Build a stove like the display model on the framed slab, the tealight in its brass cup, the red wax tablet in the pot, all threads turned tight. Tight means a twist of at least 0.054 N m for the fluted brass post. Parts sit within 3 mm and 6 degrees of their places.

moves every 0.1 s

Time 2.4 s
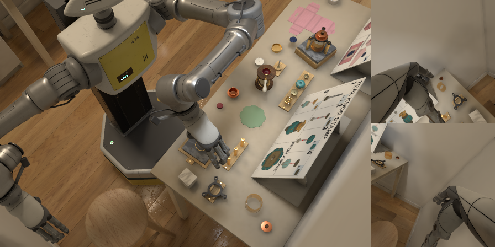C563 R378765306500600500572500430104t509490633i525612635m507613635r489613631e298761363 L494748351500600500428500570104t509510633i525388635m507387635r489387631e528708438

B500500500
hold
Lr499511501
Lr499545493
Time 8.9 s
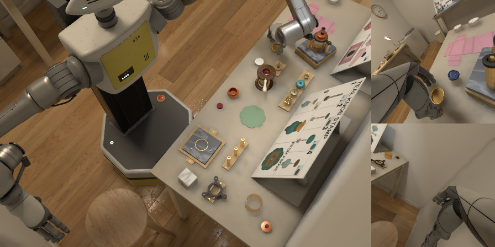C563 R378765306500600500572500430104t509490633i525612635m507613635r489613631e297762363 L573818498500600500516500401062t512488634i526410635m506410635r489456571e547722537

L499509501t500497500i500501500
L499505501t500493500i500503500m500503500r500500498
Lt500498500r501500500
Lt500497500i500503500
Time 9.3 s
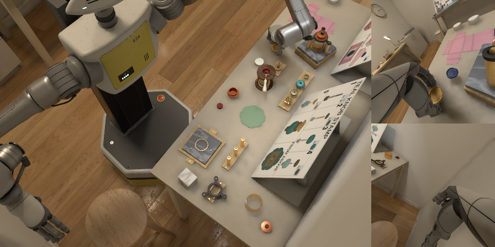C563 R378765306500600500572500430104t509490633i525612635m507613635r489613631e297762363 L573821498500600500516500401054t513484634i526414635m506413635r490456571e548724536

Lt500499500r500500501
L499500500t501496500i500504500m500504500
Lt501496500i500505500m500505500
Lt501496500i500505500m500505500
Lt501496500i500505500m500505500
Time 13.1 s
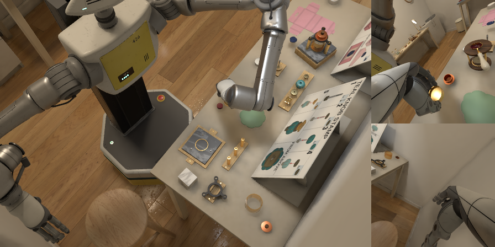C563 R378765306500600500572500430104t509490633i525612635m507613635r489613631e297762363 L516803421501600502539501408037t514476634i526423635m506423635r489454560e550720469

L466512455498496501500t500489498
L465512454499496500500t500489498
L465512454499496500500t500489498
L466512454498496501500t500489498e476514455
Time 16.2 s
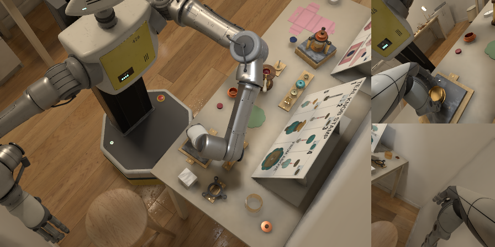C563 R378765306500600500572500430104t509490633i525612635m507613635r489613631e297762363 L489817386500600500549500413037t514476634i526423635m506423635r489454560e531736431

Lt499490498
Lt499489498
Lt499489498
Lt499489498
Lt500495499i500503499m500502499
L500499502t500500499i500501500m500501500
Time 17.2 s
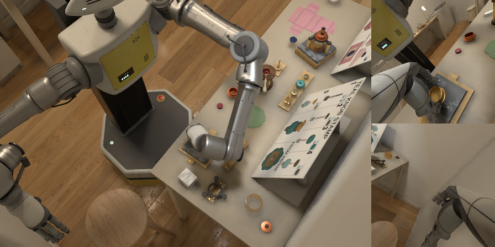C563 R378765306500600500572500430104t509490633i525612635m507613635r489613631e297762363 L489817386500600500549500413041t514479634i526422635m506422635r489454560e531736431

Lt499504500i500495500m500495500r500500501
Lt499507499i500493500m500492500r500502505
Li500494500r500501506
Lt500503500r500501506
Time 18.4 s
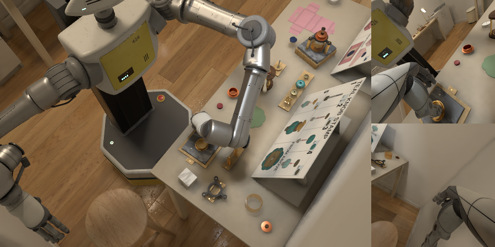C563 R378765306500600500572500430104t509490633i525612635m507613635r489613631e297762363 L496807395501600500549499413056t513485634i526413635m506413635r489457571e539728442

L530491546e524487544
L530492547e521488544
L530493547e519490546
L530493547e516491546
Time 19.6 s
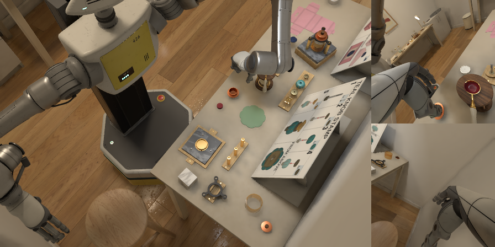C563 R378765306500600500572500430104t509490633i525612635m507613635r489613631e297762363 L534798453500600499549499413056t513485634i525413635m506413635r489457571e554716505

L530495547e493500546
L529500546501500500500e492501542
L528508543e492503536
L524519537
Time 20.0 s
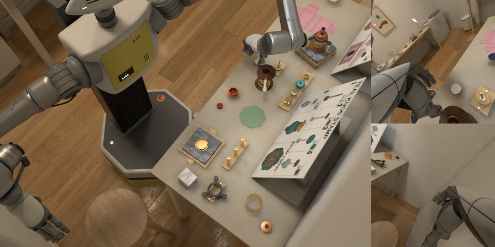C563 R378765306500600500572500430104t509490633i525612635m507613635r489613631e297762363 L545797469499600499549499413056t513485634i525413635m506413635r489457571e550717524

L519530529
L513531520
L508523513
L504513507
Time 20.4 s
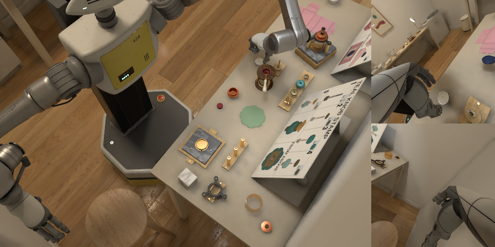C563 R378765306500600500572500430104t509490633i525612635m507613635r489613631e297762363 L553809480499600500549500413056t513485634i525413635m506413635r489457571e550721528

hold
hold
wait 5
L499500501
hold
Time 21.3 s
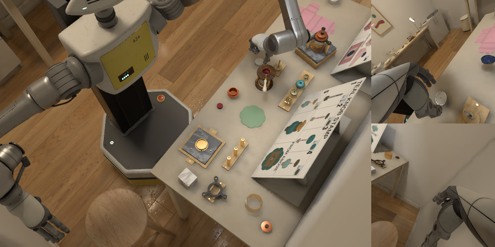C563 R378765306500600500572500430104t509490633i525612635m507613635r489613631e297762363 L553811480500600500549500413056t513485634i525413635m506413635r489457571e550722528

hold
hold
L499503500
L499507500
L499513500
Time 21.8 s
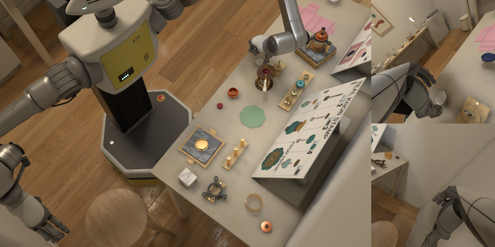C563 R378765306500600500572500430104t509490633i525612635m507613635r489613631e297762363 L553813480500600500549500413056t513485634i525413635m506413635r489457571e551722528

L499517501
L499518501
L500514501t500498500i500502500m500502500
L500509501i500501500m500501500
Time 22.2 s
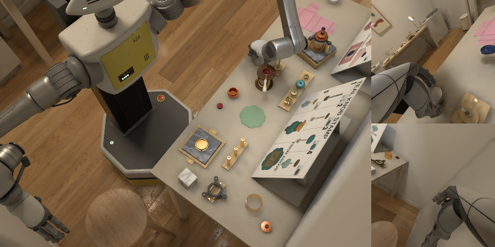C563 R378765306500600500572500430104t509490633i525612635m507613635r489613631e297762363 L553819480500600500549501413056t513485634i525413635m506413635r489457571e552725525

L500505501t500494499i500503500m500503499r500500499
L499502501t500498500m500502500r500500501
Lt500497500r500500499
Lt500501500r500500501
Lt500498500i500501500m500501500r500500499
Lt500493499i500504500m500503499r500499498
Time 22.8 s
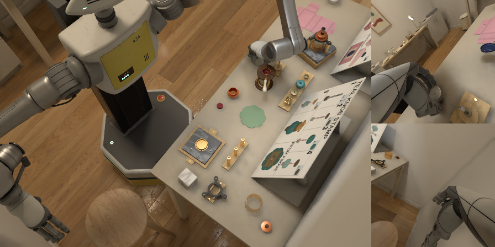C563 R378765306500600500572500430104t509490633i525612635m507613635r489613631e297762363 L552821480500600500549500413049t513481634i525416635m506416635r489457571e553726525

Lt500498500i501502500m500503500r500500501
Lt500497500i501504500m500504500r500500501
Lt500498501i500504501m500504501
Li500504500m501504500
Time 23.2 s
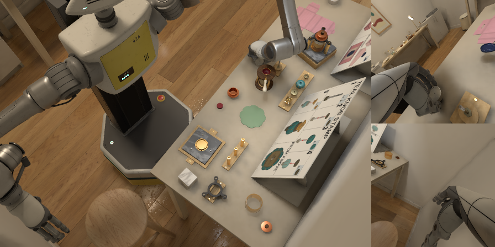C563 R378765306500600500572500430104t509490633i525612635m507613635r489613631e297762363 L552821480500600500549500413040t514476634i526421635m506421635r489457571e553726525

L500500501t500497500i500505500m501505500
Lt501496500i500506500m500505500
Lt501496500m500505500
Lt500499500i500501500m500501500
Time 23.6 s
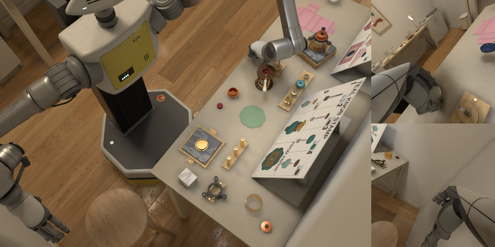C563 R378765306500600500572500430104t509490633i525612635m507613635r489613631e297762363 L553821480500600500549500413033t514475635i526426636m507425636r489457571e553726525

Lt500495499i499502499m500502499r500500499
Lt501491498i499503499m500503499r500500497
Lt501491498
Lt501490498i500505499m500505499r500500497
Lt500491498r500500497
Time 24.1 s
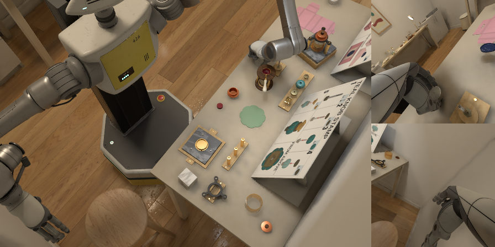C563 R378765306500600500572500430104t509490633i525612635m507613635r489613631e297762363 L553821480500600500549500413032t515473634i526425636m507425635r489456568e553726525

Lt500491498r500500497
Lt500491498r500500497
L500498501
L499493501t500491498r500499497e499494500
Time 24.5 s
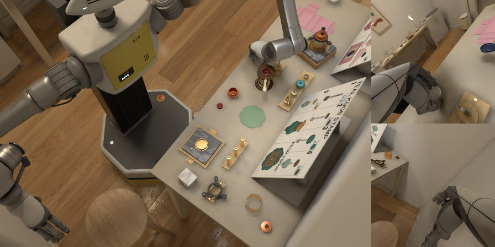C563 R378765306500600500572500430104t509490633i525612635m507613635r489613631e297762363 L553821480500600500549500413032t515473634i526426636m507425636r489456565e553726525

L498485499499499500500
L495472494500497500500t500491498r500499497
L492462489500496500500t500491498r500499498
L488456482500494500500t500491498
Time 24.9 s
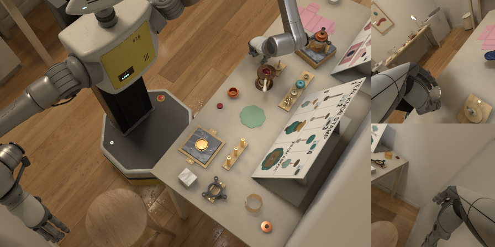C563 R378765306500600500572500430104t509490633i525612635m507613635r489613631e297762363 L551810478500600500552500414032t515473634i526426636m507425636r489455561e551721527

L484457477500492500500t500491498r500498499
L479466469500490500500t500491498e502489481
L475479463500488501500t500491498e505492472
L472493458500486501500t500491498e507496466
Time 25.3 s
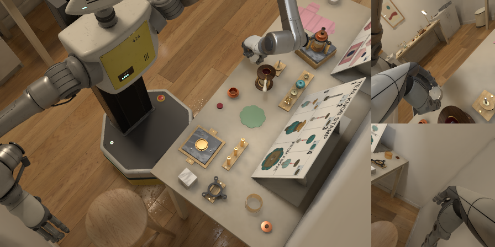C563 R378765306500600500572500430104t509490633i525612635m507613635r489613631e297762363 L542796465501600500563500423032t515473634i526426636m507425636r489453560e551717520

L471502456500485501500t500491498
L470507455500485501500t500491498
L470509455499485500500t500491498
L470509455498484500500t500491498
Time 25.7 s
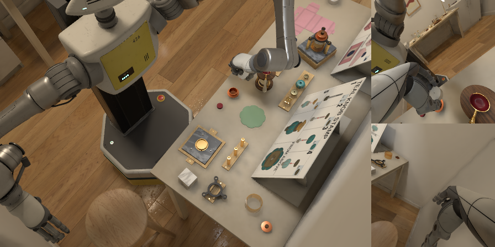C563 R378765306500600500572500430104t509490633i525612635m507613635r489613631e297762363 L530798446501600501578500438032t515473634i526426636m507425636r489453560e554718504

L469509455498484501500t500491498
L469509456499485501500t500491498m499505498e502507463
L470509456499485500500t500491498e500506462
L470509455498484500500t500491498e498507463
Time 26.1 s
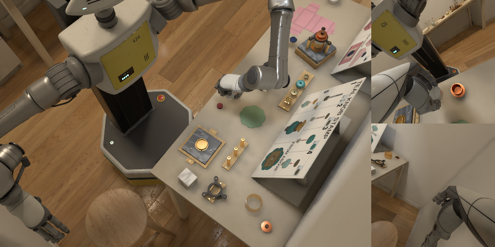C563 R378765306500600500572500430104t509490633i525612635m507613635r489613631e297762363 L517802427501600501590500457032t515473634i526426636m507426635r489453560e555721488

L470509455498484501500t500491499e497509464
L470509455498485501500t500491499
L470509455498485500500t500491498
L469509456498485500500t500491498
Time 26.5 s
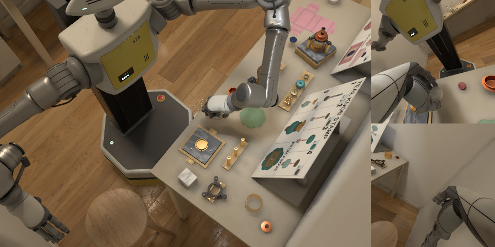C563 R378765306500600500572500430104t509490633i525612635m507613635r489613631e297762363 L504806408501600501597500478032t515474634i526426635m506426635r489453560e553724472

L470508456499485500500t500491498
L472508458499485501500t500491498
L475508462498486500500t500491498
L481506472498490500500t500491498
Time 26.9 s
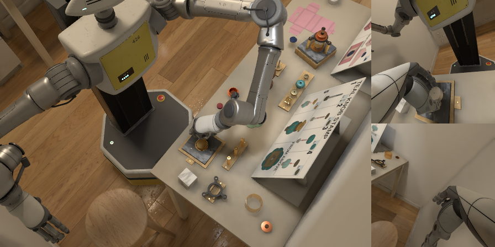C563 R378765306500600500572500430104t509490633i525612635m507613635r489613631e297762363 L494809392500600502600500496032t515474634i526426635m506426635r489453560e548727458

L487503483498494500500t500491498
L494501493t500491498
L498500499t500491498
Lt500491498
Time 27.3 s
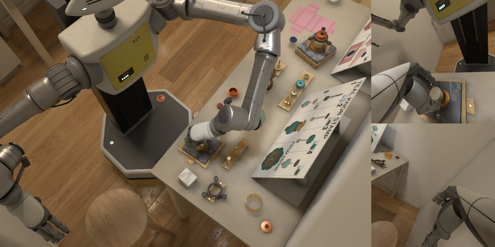C563 R378765306500600500572500430104t509490633i525612635m507613635r489613631e297762363 L489810385501600500600499504032t515474634i526426635m506426635r489453560e547728455

Lt500491498
Lt500491498i499505499m501504499
Lt499491498
Lt499491498
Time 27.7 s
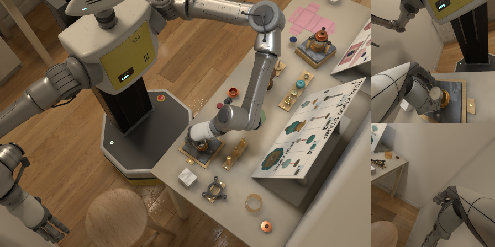C563 R378765306500600500572500430104t509490633i525612635m507613635r489613631e297762363 L489810385500600500600500504032t515474634i526426635m507426635r489453560e547728455

Lt499491498
Lt499491498
Lt499491498
L500501501500499500500t499491498
L501503502t499491498
L501506503t499491498
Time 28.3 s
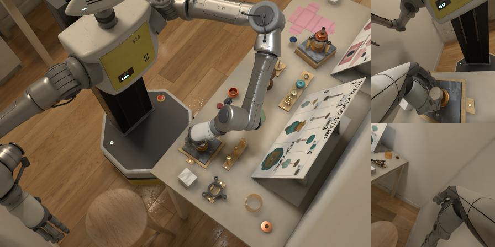C563 R378765306500600500572500430104t509490633i525612635m507613635r489613631e297762363 L490811385500600500600500505032t515474634i526426635m507426635r489453560e547729455

L501509503t499491498
L500509502t499491498
L500506501t499491498
Lt499491498
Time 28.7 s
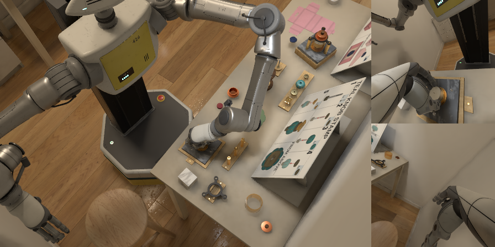C563 R378765306500600500572500430104t509490633i525612635m507613635r489613631e297762363 L490815386500600500600500505032t515474634i526426635m507426635r489453560e547731454

Lt499491498
Lt499491498
Lt499491498
Lt499491498
Lt500495499i500502499m500502499
Lt500499500i500501500m500501500
Lt500501500i500499500m500499500
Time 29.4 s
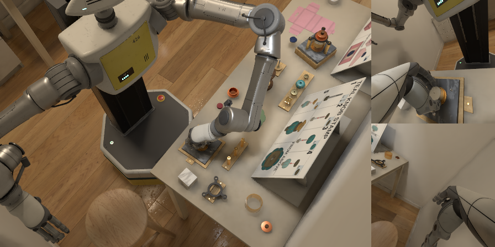C563 R378765306500600500572500430104t509490633i525612635m507613635r489613631e297762363 L490815386500600500600500505033t514474634i526426635m507425635r489453560e547731454

hold
Lt500501500i500499500m500499500
Lt500501500i500498500m500498500
Lt499505500i500495500m500495500
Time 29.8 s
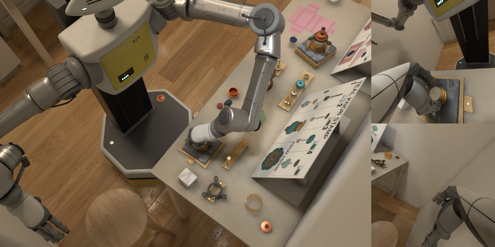C563 R378765306500600500572500430104t509490633i525612635m507613635r489613631e297762363 L490815386500600500600500505036t514476634i526424636m507424636r489453560e547731454

Lt499507500i500492500m500492500r500502505
hold
Lr500501506
Lt500501500m499499500r500501506
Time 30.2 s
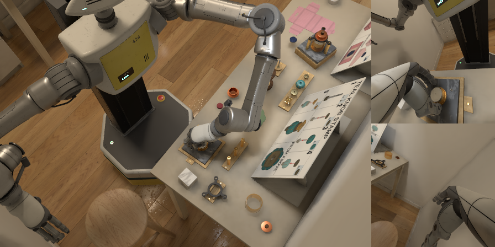C563 R378765306500600500572500430104t509490633i525612635m507613635r489613631e297762363 L490815386500600500600500505050t513482634i526416636m508416636r489455565e547731454

L500495501t501494500i499505500m499505500r500502506
L500489501t501491500i499508500m500508500r500501504
L506482496500498501500t502489500i500511500m500511500
L518478488500494501500t500493499i500503499m500503499
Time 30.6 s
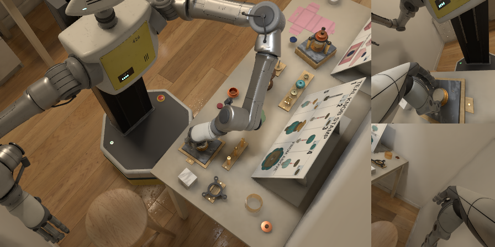C563 R378765306500600500572500430104t509490633i525612635m507613635r489613631e297762363 L491811385500600500600500506034t514474634i525424636m507424636r489456571e547729455

L529477479500490500500t500501500i500501500m500501500
L537480474500488500500t500500501i500502500m500502500e497491498
L539483472500487500500t500496499m500503499e497497495
L538485473499487499500t501483496i499508498m500509497r500500497e497499494
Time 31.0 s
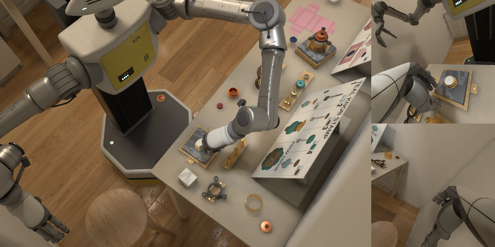C563 R378765306500600500572500430104t509490633i525612635m507613635r489613631e297762363 L503803376499600501598501520031t515473635i526427635m507426635r489456571e547726455

L531488478499489499500t500496499i500501500m500501500r500501500
L521491485499492499500t499504501r500500501
L511496492
L505498498
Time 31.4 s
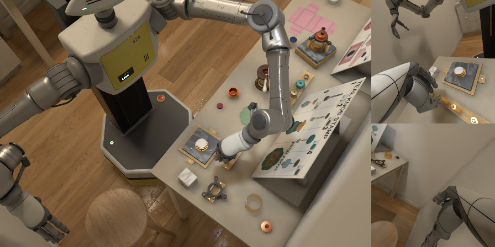C563 R378765306500600500572500430104t509490633i525612635m507613635r489613631e297762363 L514799366500600500594500533025t515469634i526429635m507428635r489457571e546726454

L501499501500499500500
L500499502
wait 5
L500499502
hold
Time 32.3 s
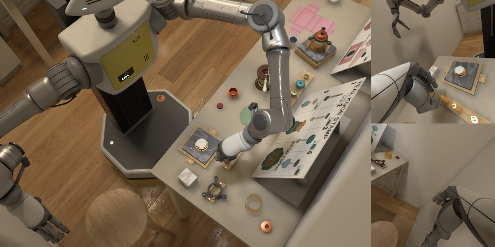C563 R378765306500600500572500430104t509490633i525612635m507613635r489613631e297762363 L515799366500600500594500534026t515471634i526428635m507428635r489456572e546726454

hold
hold
L500502501
L499507502
L499513502
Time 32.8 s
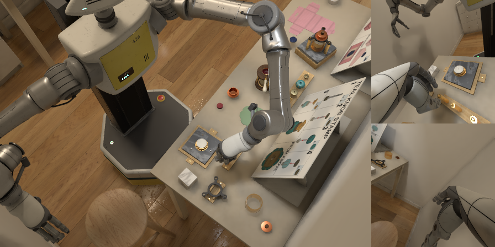C563 R378765306500600500572500430104t509490633i525612635m507613635r489613631e297762363 L515801367500600500594500534026t515471634i526428635m507428635r489456572e546727454

L499517501
L500517501
L500514502t500498500i500502500m500501500
L499509502i500501500
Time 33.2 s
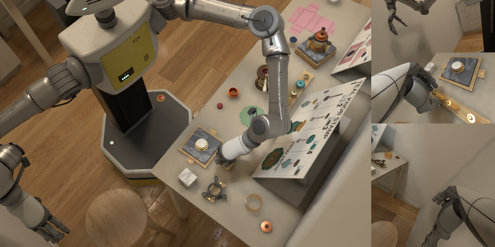C563 R378765306500600500572500430104t509490633i525612635m507613635r489613631e297762363 L515808367500600500594500534025t515470634i526429635m507428635r489456572e546731453

L499505501t500494499i500503499m500503499r500500499
L500502501t500498500i500501500m500502500r500501500
Lt500497500i500502500r500500499
Lt500501501i500499501m500500501r500500501
Lt500498500i500501500m500501500r500499500
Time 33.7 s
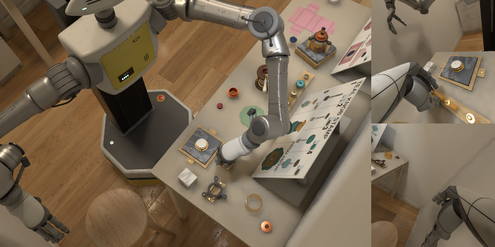C563 R378765306500600500572500430104t509490633i525612635m507613635r489613631e297762363 L515809367500600500594500534020t516467634i526431636m507430635r489457571e546732453

Lt500493498i499504499m500504499r500500498
Lt500497500i500504500m500503500r500501500
Lt500497500i500504500m500504500r500500501
Lt500499501i501503500m500504500
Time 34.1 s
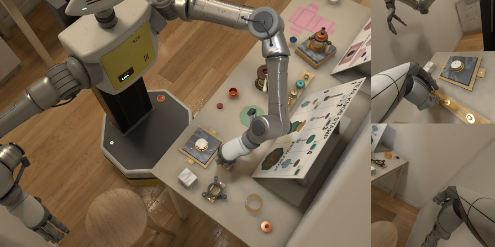C563 R378765306500600500572500430104t509490633i525612635m507613635r489613631e297762363 L515809367500600500594500534011t516463634i525435635m507435635r489457571e546732453

Lt500497500i500505500m500505500
Lt500497500i500504500m500504500
Lt501496500i500505500m500504500
Lt500499500i500501500m500501500
Lt501493498i499502499m500502499r500500498
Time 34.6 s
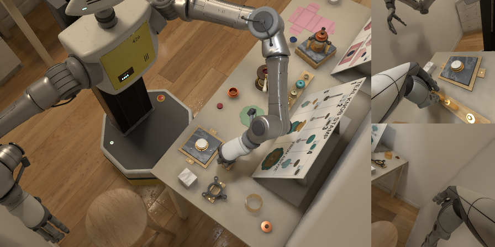C563 R378765306500600500572500430104t509490633i525612635m507613635r489613631e297762363 L515809367500600500594500534006t517461635i526439636m507439636r489456572e546732453

Lt501488496i498504498m499504498r500500497
Lt501486495i498506498m499506497r500500497
Lt501487495i499507497r500500497
Lt501487496i499508497m500507497r500500497
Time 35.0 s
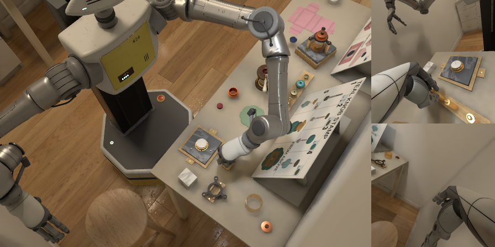C563 R378765306500600500572500430104t509490633i525612635m507613635r489613631e297762363 L515809367500600500594500534004t517459634i525439636m506439635r489456568e546732453

Lt501488496i499509497r500500497
Lt500488496r500500497
Lt500488496i498507498r500499497
L500498501t500488496r500499497
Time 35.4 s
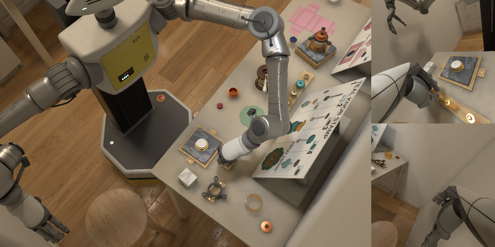C563 R378765306500600500572500430104t509490633i525612635m507613635r489613631e297762363 L515809367500600500594500534003t517459634i526440635m506440635r489456565e546732453

L500493501t500488496r500499497
L498487502500500499500t500488496
L491481506500498499500t500488496r500499498
L481480509500495500500t500488496
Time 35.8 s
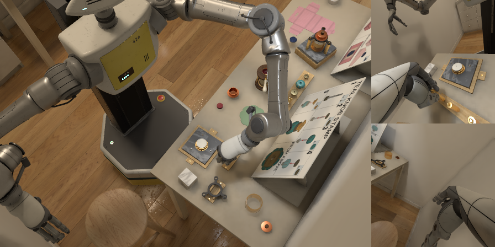C563 R378765306500600500572500430104t509490633i525612635m507613635r489613631e297762363 L513805367500600500594499535003t517459634i526440635m506440635r489455561e546728454

L469483514500491500500t500488496r500499499
L459490518500488500500t500488496
L454494521499487501500t500488496
L453497521499487501500t500488496
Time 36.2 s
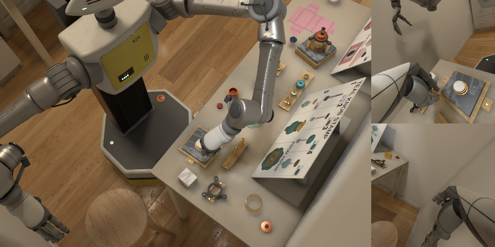C563 R378765306500600500572500430104t509490633i525612635m507613635r489613631e297762363 L497800374501600500587499549003t517459634i526440635m506440635r489454560e546719459

L457502520500488501500t500488496i498507497
L462505517500490501500t500488496
L472506513500492500500t500488496
L483504508500495500500t500488496
